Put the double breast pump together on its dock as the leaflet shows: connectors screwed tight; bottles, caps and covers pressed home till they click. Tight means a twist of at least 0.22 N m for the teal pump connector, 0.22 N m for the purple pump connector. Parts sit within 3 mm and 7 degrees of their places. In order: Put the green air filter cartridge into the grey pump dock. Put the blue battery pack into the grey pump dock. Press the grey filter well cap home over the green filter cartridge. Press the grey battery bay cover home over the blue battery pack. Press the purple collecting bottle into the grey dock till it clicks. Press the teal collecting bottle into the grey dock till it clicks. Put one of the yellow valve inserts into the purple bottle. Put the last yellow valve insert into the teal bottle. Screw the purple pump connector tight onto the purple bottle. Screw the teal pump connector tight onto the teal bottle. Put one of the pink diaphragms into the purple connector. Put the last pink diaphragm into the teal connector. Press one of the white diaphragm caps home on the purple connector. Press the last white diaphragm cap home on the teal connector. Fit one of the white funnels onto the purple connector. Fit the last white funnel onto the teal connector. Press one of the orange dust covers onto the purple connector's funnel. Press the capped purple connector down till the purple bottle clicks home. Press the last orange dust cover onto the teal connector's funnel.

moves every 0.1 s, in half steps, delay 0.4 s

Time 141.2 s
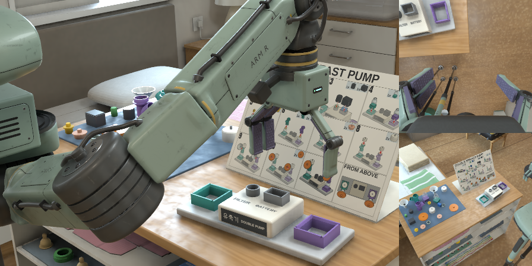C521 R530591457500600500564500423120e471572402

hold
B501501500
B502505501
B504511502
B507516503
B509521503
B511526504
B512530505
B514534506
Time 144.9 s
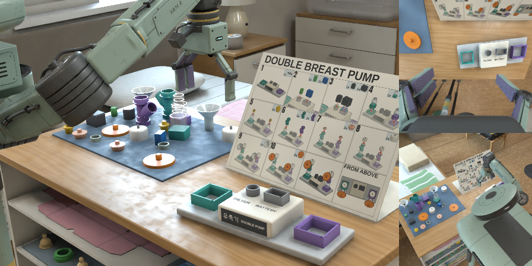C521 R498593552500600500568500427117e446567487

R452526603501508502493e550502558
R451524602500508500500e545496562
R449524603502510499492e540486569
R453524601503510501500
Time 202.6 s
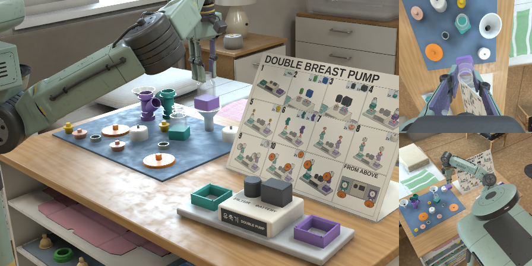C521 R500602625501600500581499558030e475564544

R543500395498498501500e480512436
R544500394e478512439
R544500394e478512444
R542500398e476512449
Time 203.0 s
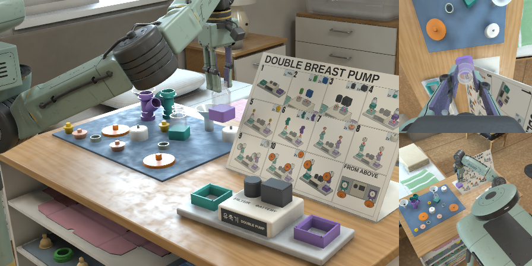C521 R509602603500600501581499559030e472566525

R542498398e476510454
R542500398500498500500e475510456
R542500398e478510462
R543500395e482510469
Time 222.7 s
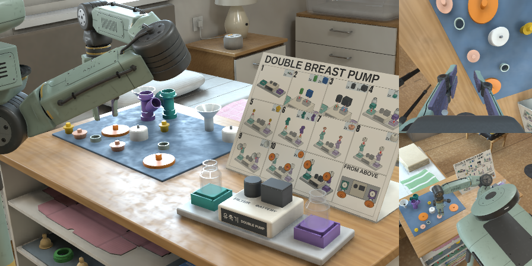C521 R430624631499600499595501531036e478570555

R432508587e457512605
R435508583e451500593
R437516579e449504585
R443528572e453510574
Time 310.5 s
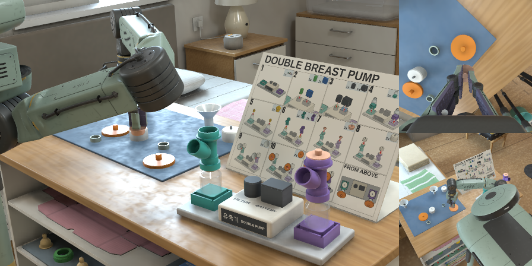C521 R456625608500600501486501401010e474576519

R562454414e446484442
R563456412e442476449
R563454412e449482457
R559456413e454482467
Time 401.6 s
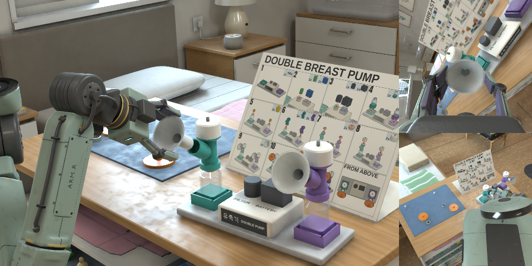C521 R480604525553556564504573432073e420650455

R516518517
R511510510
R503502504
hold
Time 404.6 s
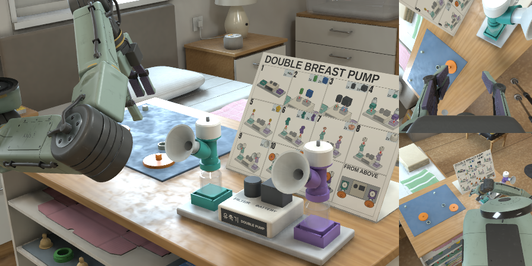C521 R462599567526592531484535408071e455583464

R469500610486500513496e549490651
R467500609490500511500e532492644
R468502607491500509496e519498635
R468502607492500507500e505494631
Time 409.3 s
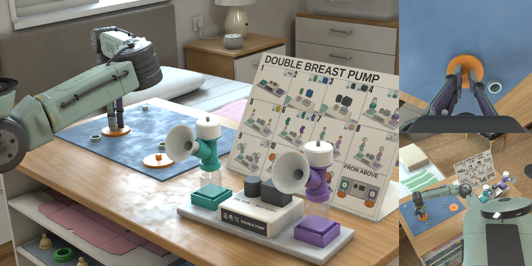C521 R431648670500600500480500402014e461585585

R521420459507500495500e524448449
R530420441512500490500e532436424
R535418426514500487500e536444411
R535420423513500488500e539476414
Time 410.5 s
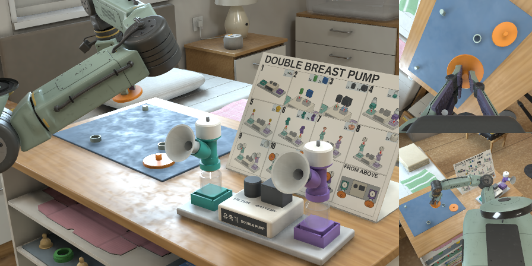C521 R446611640517597519482522404014e473566550

R545452406511500488500
R548468406511500488500
R551482400513500488500
R550494398513500488500e487556376
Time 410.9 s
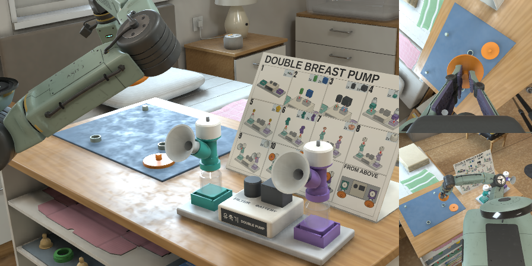C521 R454595623525593528484532407014e474560528

R551498396513500488500
R550498398513502488500
R550500398513502488500
R551500396511500488500
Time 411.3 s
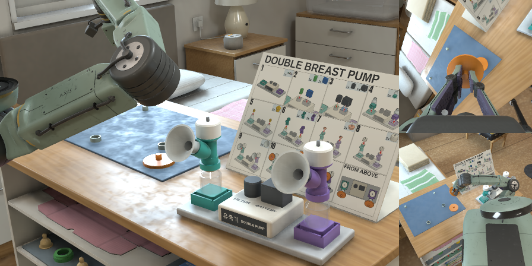C521 R464589602533587537488543410014e473567504

R551500396511500488500
R550500398512500490500e441594418
R552500394513502488500
R549498395513502488500
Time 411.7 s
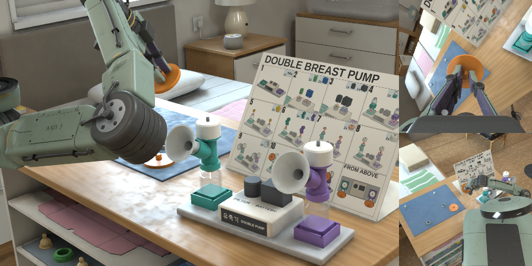C521 R474589580541579545492552415014e468583479

R548500397513500488500
R551500396513500488500
R552500394511502488500
R550498398511502488500e447568484
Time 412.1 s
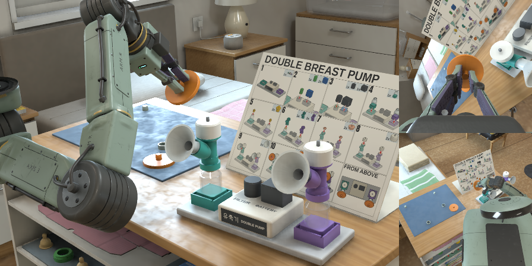C521 R484588558547571552497561421014e455604461

R550498398513502488500e450562488
R549498395513500488500
R548500397513500488500
R549502395514502487500
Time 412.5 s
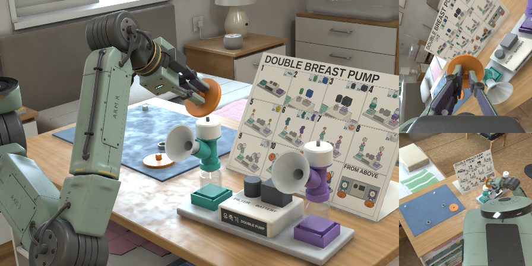C521 R495588536553562559502568426014e443624455

R549508399514502487500
R548518401514502487500e478536507
R547536403514502487500
R544550410514502487500
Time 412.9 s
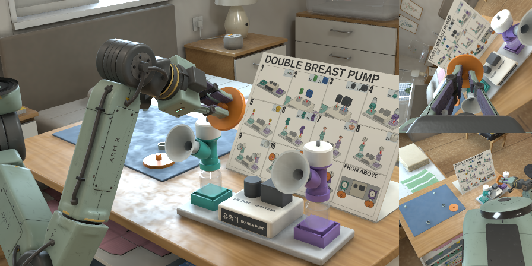C521 R505588513557551564509574434014e435636454

R542562423514502487500
R540568435513500488500
R540560462508500493500
R536542487504502497500
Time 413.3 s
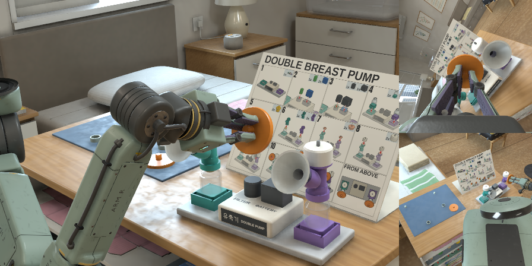C521 R515593492562538569516580442014e430645456

R521522502
hold
hold
hold
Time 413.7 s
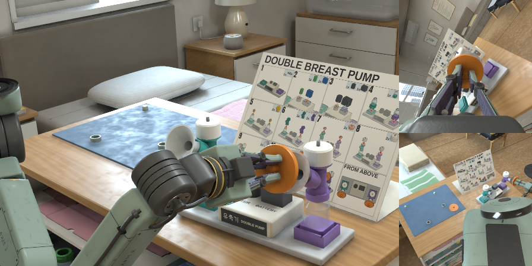C521 R524606481564528572522583448014e428655462

hold
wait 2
R504504505501500498500
R508506511
R510508512
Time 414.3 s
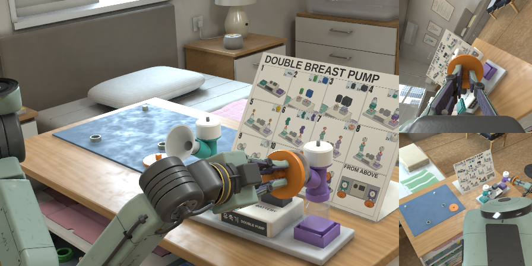C521 R526608481565528571521583448014e428656463

R509506509
R506500505
R504496505
R504492505498500504500e501484489
R505488507495500506500
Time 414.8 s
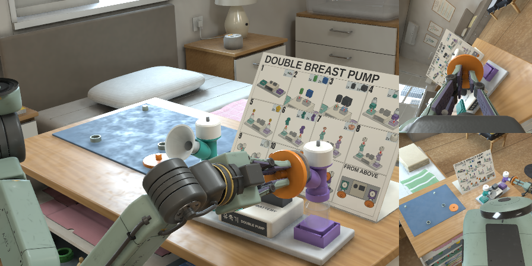C521 R527609483565527571522583448014e429657464

R506490505487500512500
R507496508482500518500
R509498509479500519500
R509498509480500517500
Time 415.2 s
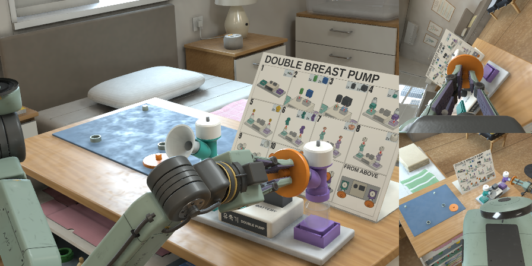C521 R528608484565528571521583448014e430656463

R505504507487500512500
R501508503
R500508500
hold
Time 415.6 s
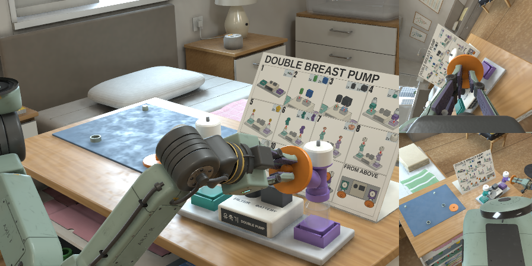C521 R530607485561543567513578439014e433647459

hold
R504508505
R507514508
R508518511
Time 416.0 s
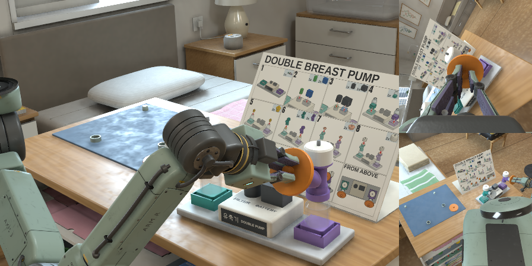C521 R530608486559549564509575434014e434644458

R510522512
R510522512
hold
R508514511
R505508507
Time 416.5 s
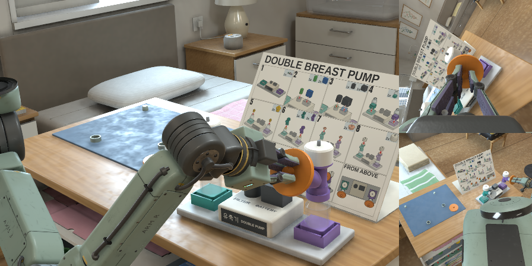C521 R530608486559548564509575435014e434645458

R504502506
R501498503
hold
hold
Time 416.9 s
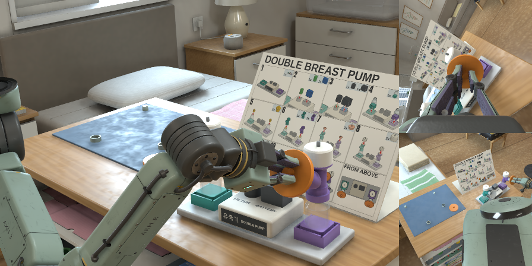C521 R530608486560548564510575435013e434646458

R501500503500500500516
hold
hold
R500502500
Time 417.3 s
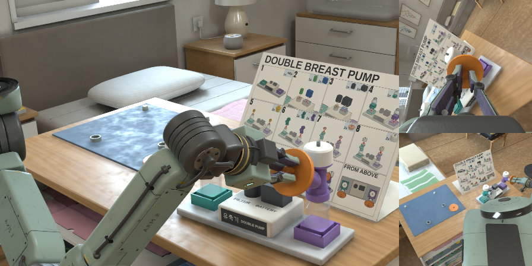C521 R530608486559550564509575434013e434644458

hold
hold
R499498497
R488480487
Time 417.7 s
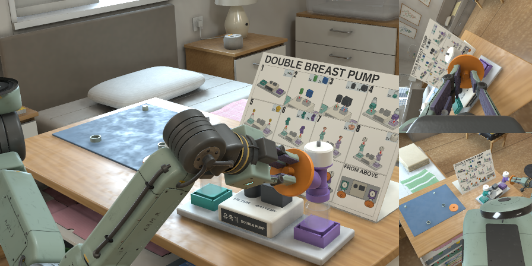C521 R530608486559550564509575434026e434644458

R479460476497498501505
R484452483481490502500
R500456500463478501510e529408474
R512456515453472503500e536386478
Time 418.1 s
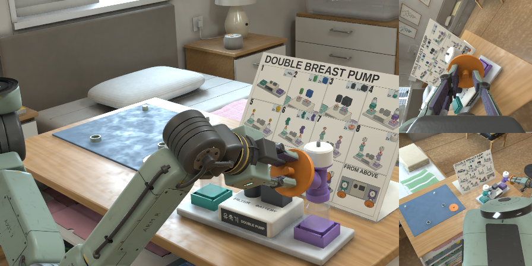C521 R530608486558550564509575434030e434644458

R517456520453472505506e531372482
R521456524451472504500e524360488
R525460526451472504507e521356499
R527466530453470505500e521360515
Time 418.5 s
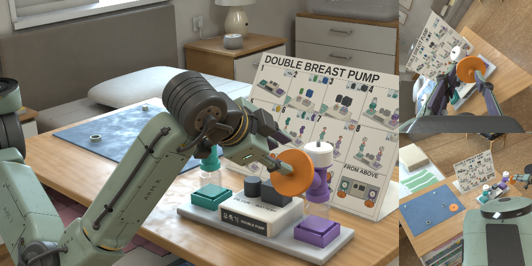C521 R528598484551561560516562424040e437632453

R530474533455468509507e529368535
R535484538458466512500e542380555
R539494542460464513508e556404571
R538508540463464515500e560436580
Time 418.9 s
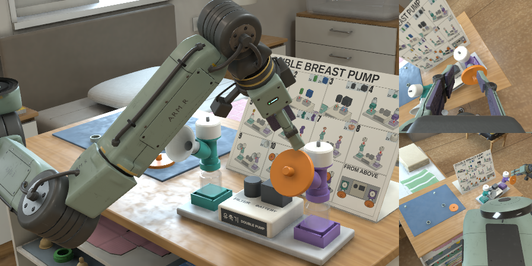C521 R533589489537582544532533411050e443603451

R536516539463462515508
R533526537464462518500
R528536532468462519504
R521542524477472515500
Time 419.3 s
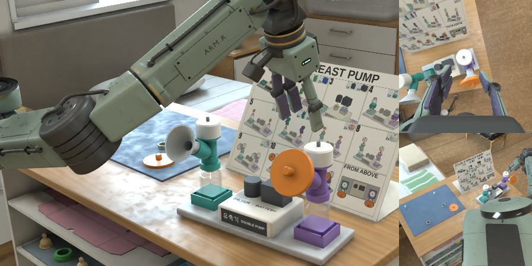C521 R540587497520595524553510416062e452578463

R514540516487484509500
R506524505
R502510501
hold
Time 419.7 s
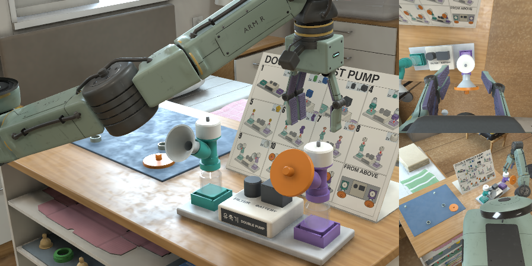C521 R547592504502600504574501433069e465571482

hold
hold
hold
hold
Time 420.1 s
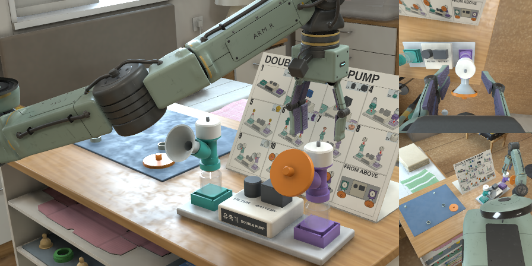C521 R548597506500600500577500436069e468573485

R500520500
R500542500e492508480
R502554501e488508476
R500550500500498500500e493514478
R500544500e496520482
R501536498500500500500
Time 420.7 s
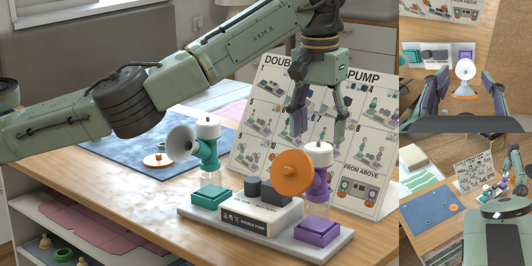C521 R548600506500600500577500436069e468574485

R500518500
hold
hold
hold
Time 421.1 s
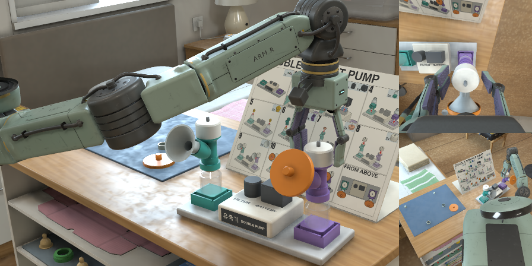C521 R548610506500600500577500436069e467577480

hold
R500500500500500500471
hold
hold
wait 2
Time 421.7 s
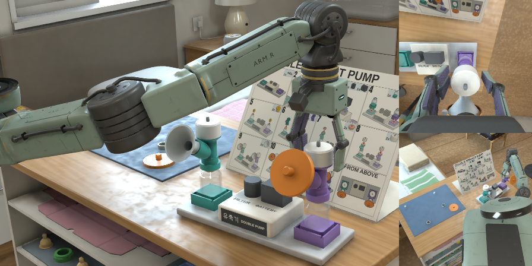C521 R548611506500600500577500436069e466578479

hold
hold
hold
hold
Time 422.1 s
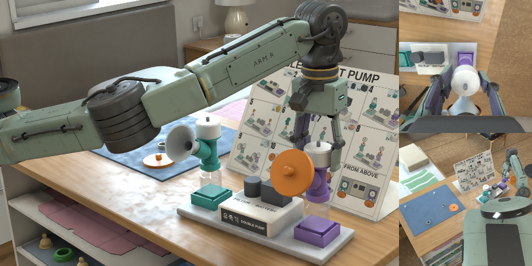C521 R548611506500600500577500436051e466578479

hold
hold
hold
R500502500
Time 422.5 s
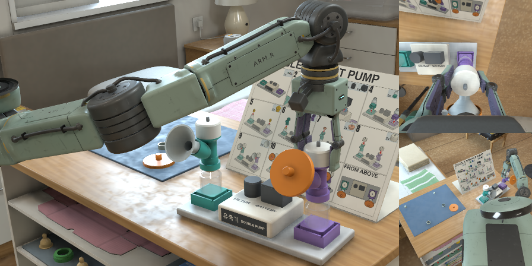C521 R548611506500600500577500436050e466578479

R500504500
R500500500
R500496500
hold
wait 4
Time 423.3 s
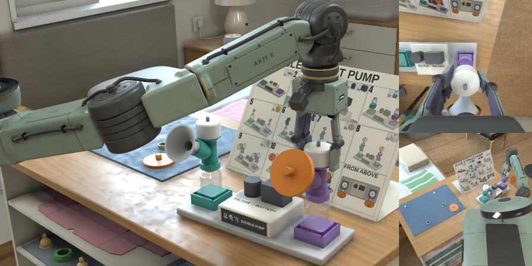C521 R548611506500600500577500436050e466578479

R500496500
hold
R500500500
R500506500
R500508500
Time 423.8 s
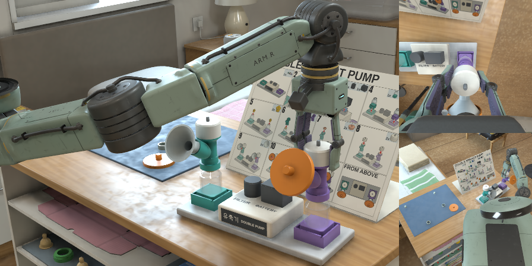C521 R548611506500600500577500436050e466578479

R500512500
R500516500
R500520500
R501524498
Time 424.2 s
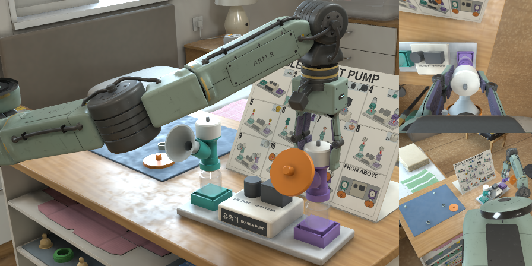C521 R548611506500600500577500436050e466578479

R503528499
hold
hold
R500518500
